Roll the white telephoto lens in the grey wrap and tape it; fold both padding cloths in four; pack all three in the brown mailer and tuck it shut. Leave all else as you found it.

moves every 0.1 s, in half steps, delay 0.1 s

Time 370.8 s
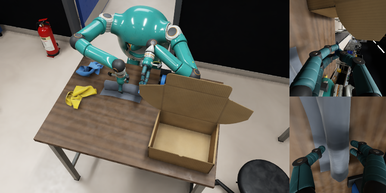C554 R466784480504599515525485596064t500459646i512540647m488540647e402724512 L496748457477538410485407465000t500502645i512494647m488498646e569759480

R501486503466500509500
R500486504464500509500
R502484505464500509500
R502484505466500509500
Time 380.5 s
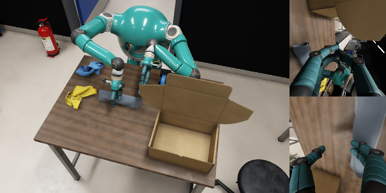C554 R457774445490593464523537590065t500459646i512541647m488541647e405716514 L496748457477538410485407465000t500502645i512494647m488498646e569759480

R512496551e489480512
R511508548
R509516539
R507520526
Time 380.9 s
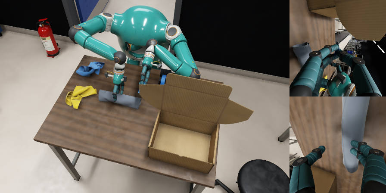C554 R459773455490593463523538590065t500459646i512541647m488541647e402713516 L496748457477538410485407465000t500502645i512494647m488498646e569759480

R505520516
R503516511
R502510505
hold
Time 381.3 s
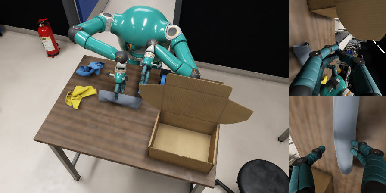C554 R460777459490593464523538590065t500459646i512541647m488541647e401714516 L496748457477538410485407465000t500502645i512494647m488498646e569759480

hold
hold
R499504497
R498508495
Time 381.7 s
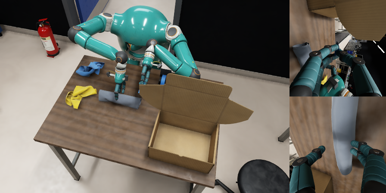C554 R460777459490593464523538590065t500459646i512541647m488541647e401714516 L496748457477538410485407465000t500502645i512494647m488498646e569759479

R497508492
R497504489
R495498484
R494492477i500499500
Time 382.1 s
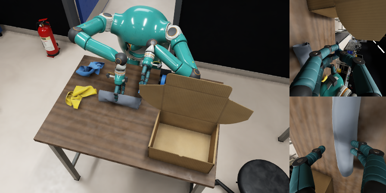C554 R460778458490593464523537590065t500459646i512541647m488541647e402715516 L496748457477538410485407465000t500502645i512494647m488498646e569759479

R495492475m500498500
R495494475m500498499
R494496477
R494494477
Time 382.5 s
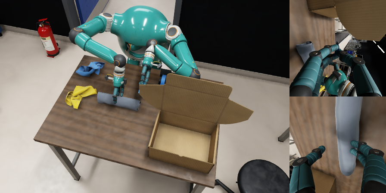C554 R459777452490593464523537590064t500459646i512540647m488540647e403715515 L496748457477538410485408465000t500502645i512494647m488498646e569759479

R493496474
R493498474m500501501
R495500479
R496502482
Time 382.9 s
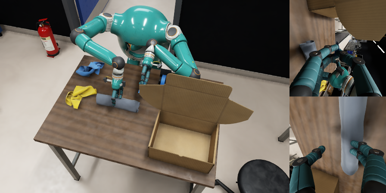C554 R457776447490593464523537590064t500459646i512540647m488539646e404716514 L496748457477538410485407465000t500502645i512494647m488498646e569759479

R497504485
R497506489
Ri500501500m500502500
Rm500503500
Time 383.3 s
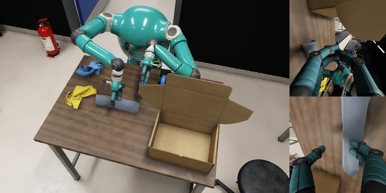C554 R457775444491593464523537590063t500459646i512539647m488538647e405717513 L496748457477538410485407465000t500502645i512494647m488498646e569759479

R500504500i500502500m500504500
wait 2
R499498502i500502501m500504501
R498490504
R498486504498500499500i500502500m500504500
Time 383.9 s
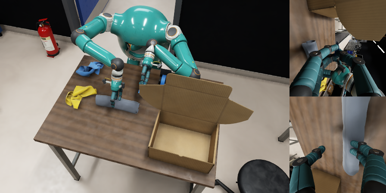C554 R456775444490593464523537590064t500459646i512540647m488539647e405717513 L496748457477538410485407465000t500502645i512494647m488498646e569759480

R499486506497500496500i500500499m500500499
R501492512497500492500m500498500
R501496516497500487500i500499500m500498500
R502500523498500483500
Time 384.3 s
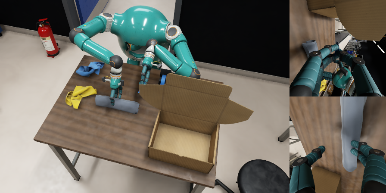C554 R456773446493592463525538589066t500459646i512541646m488542647e403716515 L496748457477538410485407465000t500502645i512494647m488498646e569759480

R502500526497500480500m500499500
R502500523495500479500e460504520
R500502518494500481500e462504521
R499504515495500479500e462508521
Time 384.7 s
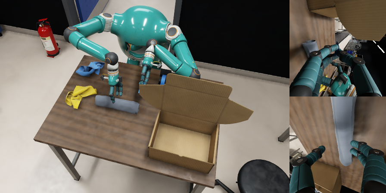C554 R457772451507591459530537588065t500459646i512540647m488540647e394717519 L496748457477538410485407465000t500502645i512494647m488498646e569759480

R500506513495500479500
R498506513497500480500
R496508512496500482500
R495508509496500482500
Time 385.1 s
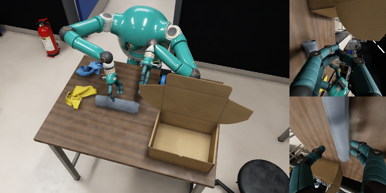C554 R457774454520588456536535587065t500459646i512540647m488540647e386719523 L496748457477538410485407465000t500502645i512494647m488498646e569759480

R496508507497500485500
R498506504496500487500
R498506504497500489500
R497504501497500492500
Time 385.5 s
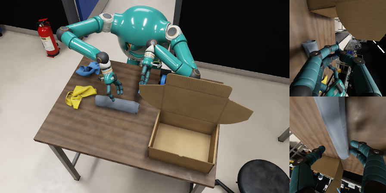C554 R457775455530583453539534585065t500459646i512540647m488540647e380723527 L496748457477538410485407465000t500502645i512494647m488498646e569759480

R498504499
R498502499499500497500
hold
hold
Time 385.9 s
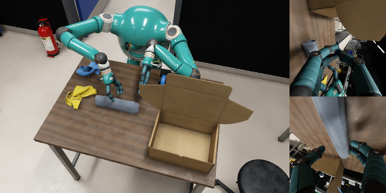C554 R456776455532582452541533585065t500459646i512540647m488540647e378724528 L496748457477538410485408465000t500502645i512494647m488498646e569759480

hold
R500498500
R499494497
R497490492
R498490490
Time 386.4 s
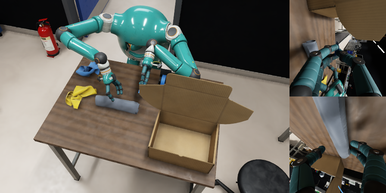C554 R456775455533582452541533585065t500459646i512540647m488540647e378724528 L496748457477538410485407465000t500502645i512494647m488498646e569759479

R497490487
R496492487
R493496483
R492500480
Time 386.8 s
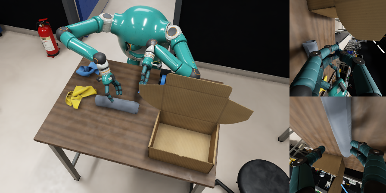C554 R455773452533582452541533585065t500459646i512540647m488540647e379724527 L496748457477538410485407465000t500502645i512494647m488498646e569759479

R494506481
R494512481
R495516484
R496514487
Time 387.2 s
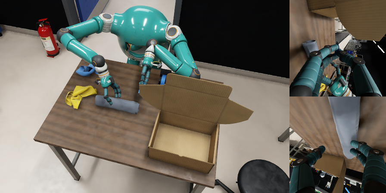C554 R454774448532582452541533585065t500459646i512540647m488540647e380725526 L496748457477538410485407465000t500502645i512494647m488498646e569759479

R495506484
R495500479
R496502478
R495502479
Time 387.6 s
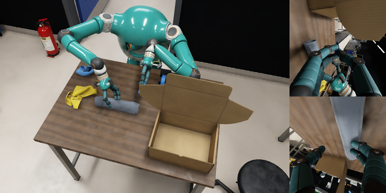C554 R453775444533582453541533585065t500459646i512540646m488540647e381726525 L496748458477538410485407465000t500502645i512494647m488498646e569759479

R494504481
R496504487
R497506489
Ri500503501
